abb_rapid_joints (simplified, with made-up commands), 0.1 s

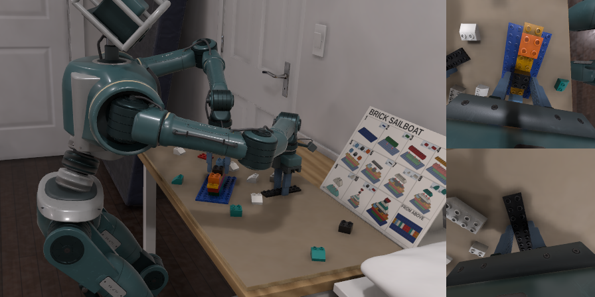R joints 79 21 -86 79 -99 87 44, 519 -79 24, 0 1 -100, 22 -98 -2, 31. L joints 105 9 -106 111 -80 72 -17, 333 -28 81, 1 -1 -100, -91 41 -1, 41. Torso joints 324. Base. Camera -66 -1416 650, 27 91 -33, 96 -27 5
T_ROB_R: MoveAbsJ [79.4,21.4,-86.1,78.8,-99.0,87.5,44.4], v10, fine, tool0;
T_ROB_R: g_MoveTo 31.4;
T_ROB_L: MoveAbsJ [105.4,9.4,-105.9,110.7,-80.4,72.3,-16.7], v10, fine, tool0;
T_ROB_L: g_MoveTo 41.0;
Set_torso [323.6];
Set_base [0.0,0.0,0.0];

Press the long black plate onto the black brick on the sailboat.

T_ROB_R: g_MoveTo 20.5;
T_ROB_L: MoveAbsJ [105.4,9.4,-105.9,110.6,-80.4,72.3,-16.7], v10, fine, tool0;
T_ROB_L: g_MoveTo 45.6;
